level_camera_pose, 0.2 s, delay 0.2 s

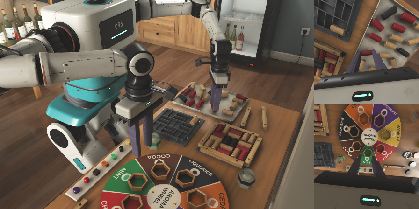R -46 501 552, 0 100 0, -59 0 -81, 40. L 240 632 956, 0 100 0, -2 0 100, 44. Base. Camera 668, -1 55 84, 100 1 0
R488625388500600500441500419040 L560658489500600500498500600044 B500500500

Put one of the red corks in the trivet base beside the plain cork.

L553651487500600500477500597036
